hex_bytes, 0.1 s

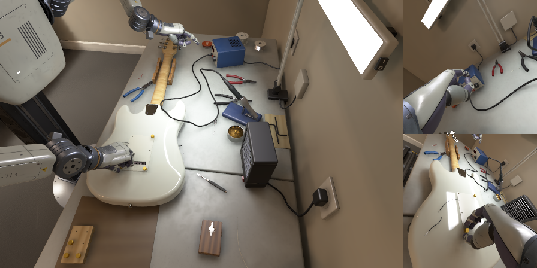R -256 635 362, 0 100 0, 64 0 77, 17, tips 15 31 124, 24 62 125, 7 63 126, -10 40 66, -22 40 59. L -79 579 938, 36 93 9, -90 37 -22, 0, tips 33 -78 94, 29 -110 121, 5 -40 64, -10 -37 59, -22 -37 54. Base. Camera 716, 0 79 61, 100 0 0

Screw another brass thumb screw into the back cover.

8057FA7FE8007FF82AEE280080C8008008008008007EE801800800800800800800800800800800800800FFF800800800800800800800800800800800800800800800800800800
